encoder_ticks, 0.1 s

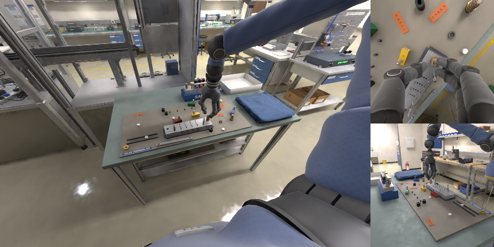R joints -42 135 33 121 -58 18 -50, 647 -353 100, 0 0 -100, -91 -42 0, 18, tips 0 -21 176, 15 19 178, -15 19 178. Torso joints 596. Base. Head -19 44. Camera 133 -34 586, 68 -23 -70, -33 -95 0
1574,3583,2428,3427,1384,2253,1480,18,0,-21,176,15,19,178,-15,19,178,596,0,0,2048,1832,2548

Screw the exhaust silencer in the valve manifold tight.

1582,3593,2412,3430,1400,2256,1206,18,0,-21,176,15,20,177,-15,20,178,597,0,0,2048,1831,2548
